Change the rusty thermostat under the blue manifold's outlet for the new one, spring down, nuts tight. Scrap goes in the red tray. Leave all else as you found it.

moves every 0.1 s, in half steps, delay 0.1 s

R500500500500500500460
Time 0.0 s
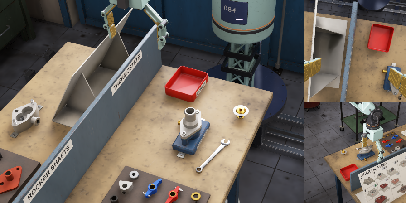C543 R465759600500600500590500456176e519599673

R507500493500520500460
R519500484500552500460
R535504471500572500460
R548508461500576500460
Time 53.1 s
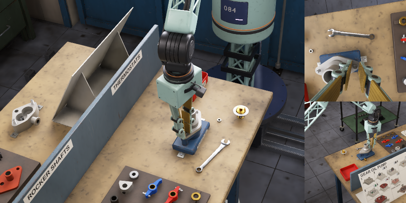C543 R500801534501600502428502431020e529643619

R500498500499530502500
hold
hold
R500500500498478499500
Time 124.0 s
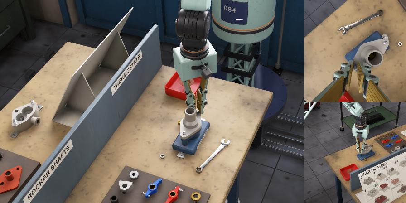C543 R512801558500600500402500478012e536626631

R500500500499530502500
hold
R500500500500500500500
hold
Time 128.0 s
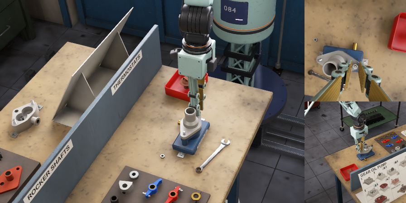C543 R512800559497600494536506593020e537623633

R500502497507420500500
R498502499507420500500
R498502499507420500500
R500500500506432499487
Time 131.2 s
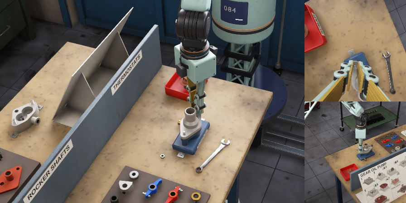C543 R512801558500600500543500410012e536626631

R500500500501586498500
R500500500498586499500
R500500500500586500500
R500500500500586500500
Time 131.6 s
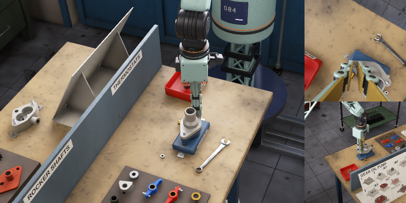C543 R512801558500600500483500402012e536626631

R500500500500588500500
R500500500500588500500
R500500500500586500500
R500500500500586500500
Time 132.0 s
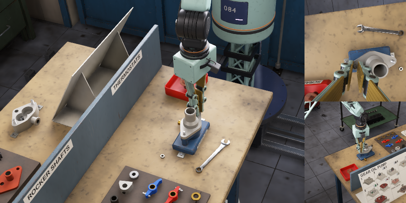C543 R512801558500600500428500431012e536626631

R500500500499586502500
R500500500500586500500
R500500500500584500510
R500500500500564500508
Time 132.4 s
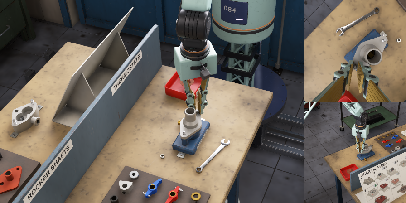C543 R512801558500600500402500478012e536626631

R500500500500532500500
hold
hold
R500500500497478500500
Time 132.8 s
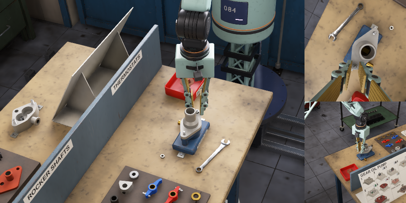C543 R512801558500600500400500508020e536626631

R500498500496446502500
R502498501495422504500
R502498501495416507500
R500498503495416507500
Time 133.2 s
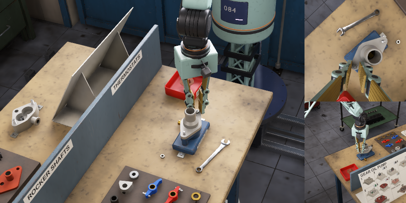C543 R512801558499600497405498468020e536625632

R500496500495416507500
R500498500498418506500
R500502500501418506500
R500502500504416505500
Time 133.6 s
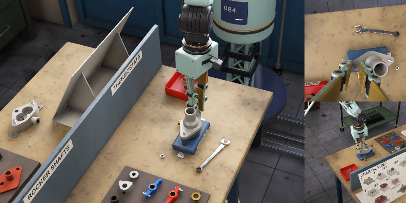C543 R512800558497600493440493420020e537623633

R500500500504416505500
R500500500504416505500
R500500500503414507500
R500500500503414507500
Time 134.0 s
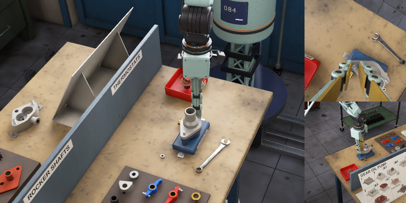C543 R512800558497600494497494400020e537623633

R502500501504414505500
R500500500504414505500
R500500500502414504500
R500500500502414504500
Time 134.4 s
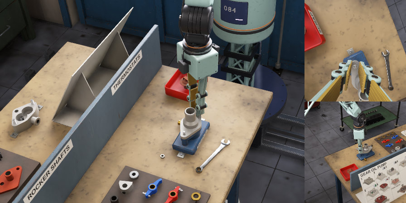C543 R512801558497600494556497417020e537623633

R500500500504414505500
R500500500503414507500
R500500500503416507500
R499500502503414507500
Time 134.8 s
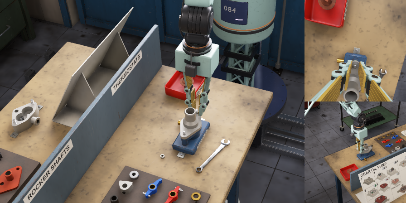C543 R513800559497600494594501465020e537623633

R500500500504414505500
R500500500504414505500
R500500500502414504500
R500502500502414504500
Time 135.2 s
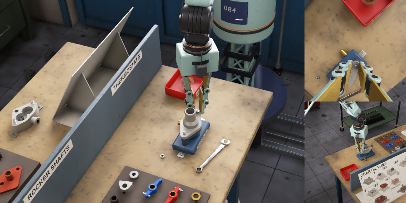C543 R512800559497600494596505527020e537623633

R500498500503414507500
R500498500503416507500
R500500500504414505500
R500500500504416505500
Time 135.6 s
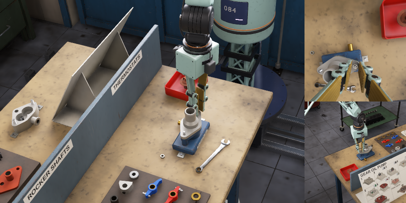C543 R513800559497600494569507573020e537623633

R501502498505418503500
R500502500506420502500
R498502499507420500500
R498502499508420499500
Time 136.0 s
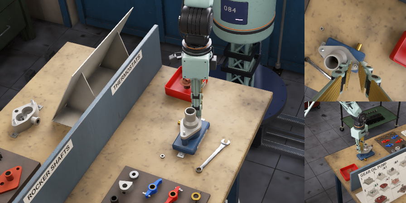C543 R512801558498600496508504600020e537624632

R500502497507418497500
R498502499506430499500
R500500500503462500500
hold
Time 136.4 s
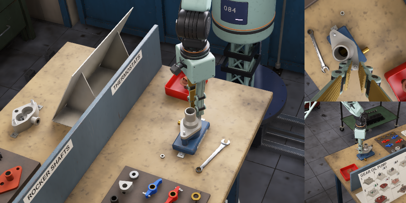C543 R512801558500600500457500590020e536626631

hold
hold
R500500500500500500487
hold
hold
